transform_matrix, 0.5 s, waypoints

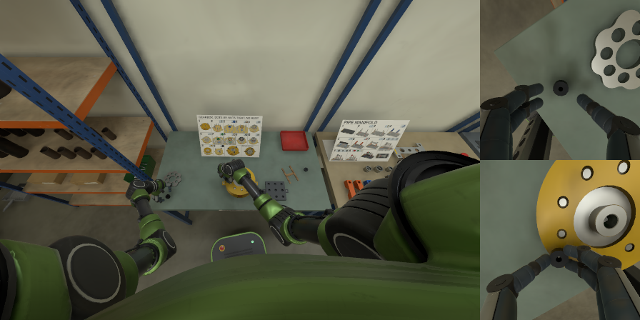R 500 -4 908, 0 -1 -100, -69 -72 1, 17, tips 0 -21 143, 12 13 146, -12 13 145. L 480 380 871, -3 3 -100, 71 -70 -5, 48, tips 0 33 145, 12 -32 146, -12 -32 146. Base. Head -11 60. Camera 99 -11 1828, 49 -9 -87, -19 -98 0
right matrix: 0.722 -0.692 -0.003 0.500 -0.692 -0.722 -0.005 -0.004 0.001 0.006 -1.000 0.908; gripper: 0.017; thumb: 0.000 -0.021 0.143; index: 0.012 0.013 0.146; middle: -0.012 0.013 0.145
left matrix: 0.705 0.708 -0.035 0.480 0.709 -0.704 0.030 0.380 -0.003 -0.046 -0.999 0.871; gripper: 0.048; thumb: 0.000 0.033 0.145; index: 0.012 -0.032 0.146; middle: -0.012 -0.032 0.146
base: 0.000 0.000 0.000
head: -0.186 1.050

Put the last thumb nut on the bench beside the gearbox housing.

right matrix: 0.953 0.304 0.001 0.501 0.304 -0.953 -0.002 -0.004 0.000 0.002 -1.000 0.910; gripper: 0.001; thumb: 0.000 0.009 0.128; index: 0.012 -0.014 0.132; middle: -0.012 -0.012 0.133
left thumb: 0.000 0.034 0.145
